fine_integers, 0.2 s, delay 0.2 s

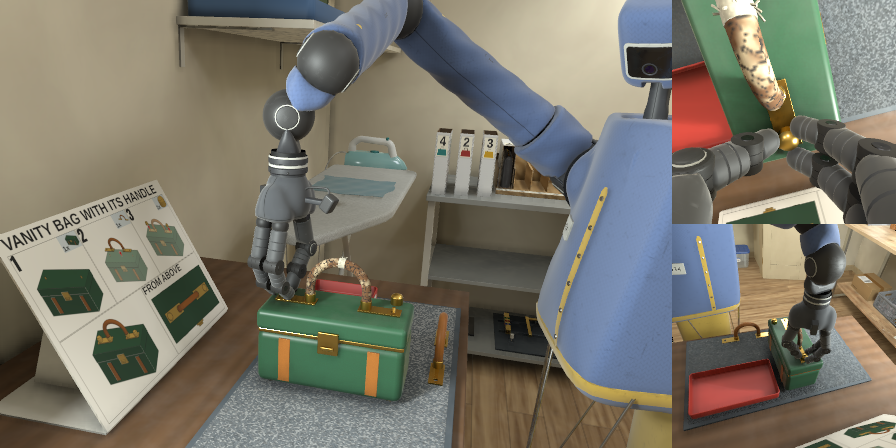R 661 235 162, -1 0 -100, 43 90 0, 7, tips 0 -16 176, 15 15 177, -15 13 177. Camera 497 1051 496, 10 -96 -27, -99 -12 5
66127,23500,16223,-6938,-30575,-46,705,0,-1551,17596,1517,1468,17750,-1517,1340,17690

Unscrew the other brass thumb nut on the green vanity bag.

66416,23473,16215,4503,-31118,-80,0,0,-703,17244,1517,616,17455,-1517,798,17496
